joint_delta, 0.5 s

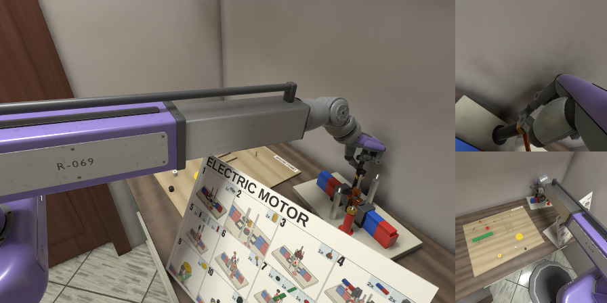R joints 4 83 242 -19 -42 15, 889 -99 113, 6 -17 -98, 97 -22 10, 0, tips 27 46 116, 23 54 121, 7 33 73, -8 29 66, -17 31 58. Torso joints 696. Base. Camera 282 -422 584, 41 72 -57, 86 -51 -3

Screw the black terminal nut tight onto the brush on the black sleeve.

R501500499499496497522t489474506i491521502m500503513r499502510l499501509 B500500500
